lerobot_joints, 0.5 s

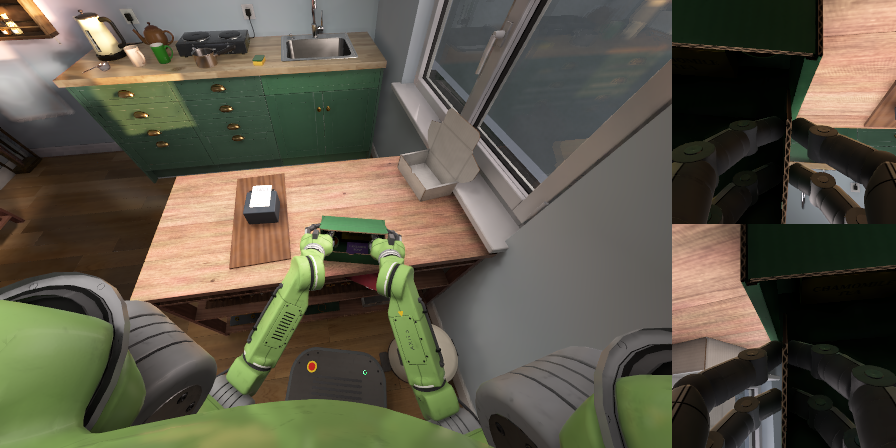R joints -23 -30 25 117 138 72 98, 501 -112 907, 82 -1 -57, 5 100 4, 0, tips 19 -5 146, 18 7 146, -18 6 146, -18 -7 146. L joints -26 -31 29 114 135 73 100, 501 91 906, 82 0 -57, -3 100 -4, 2, tips 18 10 147, 18 -7 146, -18 -8 147, -18 9 147. Torso joints 697. Base. Camera 102 6 1533, 57 5 -82, 9 -100 0
{"right_j1.pos": -22.5, "right_j2.pos": -30.4, "right_j3.pos": 25.4, "right_j4.pos": 117.4, "right_j5.pos": 138.1, "right_j6.pos": 72.4, "right_j7.pos": 97.6, "right_grip.pos": 0, "right_thumb_x.pos": 18.7, "right_thumb_y.pos": -5.3, "right_thumb_z.pos": 146.0, "right_index_x.pos": 18.4, "right_index_y.pos": 7.1, "right_index_z.pos": 145.9, "right_middle_x.pos": -18.4, "right_middle_y.pos": 5.7, "right_middle_z.pos": 145.8, "right_ring_x.pos": -18.4, "right_ring_y.pos": -6.8, "right_ring_z.pos": 145.7, "left_j1.pos": -26.3, "left_j2.pos": -31.0, "left_j3.pos": 28.7, "left_j4.pos": 114.3, "left_j5.pos": 135.4, "left_j6.pos": 73.0, "left_j7.pos": 100.3, "left_grip.pos": 1, "left_thumb_x.pos": 17.8, "left_thumb_y.pos": 10.3, "left_thumb_z.pos": 146.6, "left_index_x.pos": 18.4, "left_index_y.pos": -7.4, "left_index_z.pos": 146.2, "left_middle_x.pos": -18.4, "left_middle_y.pos": -8.1, "left_middle_z.pos": 146.9, "left_ring_x.pos": -18.4, "left_ring_y.pos": 9.4, "left_ring_z.pos": 147.3, "t1.pos": 697.1, "forward.pos": 0.0, "left.pos": 0.0, "turn_left.pos": 0.0}

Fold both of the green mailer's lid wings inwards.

{"right_j1.pos": -22.6, "right_j2.pos": -30.3, "right_j3.pos": 25.5, "right_j4.pos": 117.3, "right_j5.pos": 138.0, "right_j6.pos": 72.4, "right_j7.pos": 97.5, "right_grip.pos": 0, "right_thumb_x.pos": 18.6, "right_thumb_y.pos": 19.9, "right_thumb_z.pos": 130.7, "right_index_x.pos": 18.4, "right_index_y.pos": -27.2, "right_index_z.pos": 123.5, "right_middle_x.pos": -18.4, "right_middle_y.pos": -26.6, "right_middle_z.pos": 124.4, "right_ring_x.pos": -18.4, "right_ring_y.pos": 26.3, "right_ring_z.pos": 123.4, "left_j1.pos": -26.3, "left_j2.pos": -30.9, "left_j3.pos": 28.7, "left_j4.pos": 114.1, "left_j5.pos": 135.5, "left_j6.pos": 73.0, "left_j7.pos": 100.1, "left_grip.pos": 15, "left_thumb_x.pos": 19.0, "left_thumb_y.pos": 18.3, "left_thumb_z.pos": 146.7, "left_index_x.pos": 18.4, "left_index_y.pos": -15.0, "left_index_z.pos": 146.2, "left_middle_x.pos": -18.4, "left_middle_y.pos": -15.1, "left_middle_z.pos": 146.9, "left_ring_x.pos": -18.4, "left_ring_y.pos": 16.8, "left_ring_z.pos": 147.0, "t1.pos": 697.1, "forward.pos": 0.1, "left.pos": 0.2, "turn_left.pos": 0.0}
